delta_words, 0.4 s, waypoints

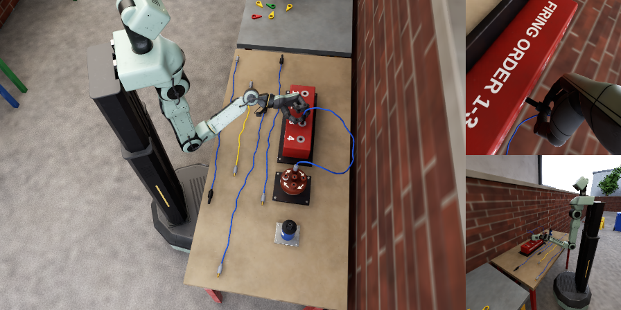R 251 1336 903, 66 19 -73, 74 1 67, 6, tips 23 38 128, 24 71 130, 8 54 75, -14 53 66. Base. Camera 2345, -5 88 48, 100 6 0

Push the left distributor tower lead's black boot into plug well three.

R down 5 tipaway 0 close 6t502514494i503486493m500500500r500500500 B500500500
